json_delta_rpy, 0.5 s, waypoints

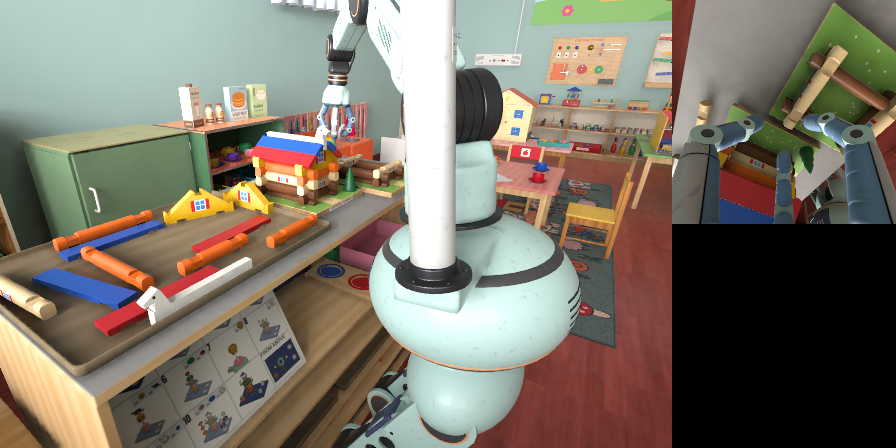R 478 -432 981, 4 2 -100, -100 0 -4, 53, tips 0 -35 147, 30 17 147, -30 17 147. Base. Camera -217 603 1197, 51 -76 -40, -83 -56 1

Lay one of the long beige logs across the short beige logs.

{"arm": {"position": {"x": 106.5, "y": 149.0, "z": 61.7}, "rotation": {"roll": -0.3, "pitch": 1.5, "yaw": 2.5}, "thumb": {"thumb_x": 0.0, "thumb_y": -0.3, "thumb_z": 0.4}, "index": {"index_x": -0.1, "index_y": 0.3, "index_z": -0.6}, "middle": {"middle_x": 0.3, "middle_y": -0.1, "middle_z": -0.1}}, "base": {"forward": 0.1, "left": 0.1, "turn_left": 0.0}}
